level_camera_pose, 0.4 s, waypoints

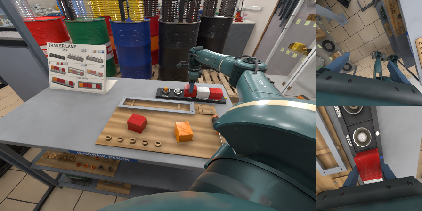R 200 412 654, 3 100 1, 16 -1 99, 57. L -515 120 -33, 1 100 1, 77 -1 64, 110. Base. Head -40 40. Camera 477, 0 65 76, 100 0 0
R550603413503600501516499599057 L371530242501600501577499564110 B500500500 E500500

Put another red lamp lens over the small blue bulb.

R550604413508600504515495599047
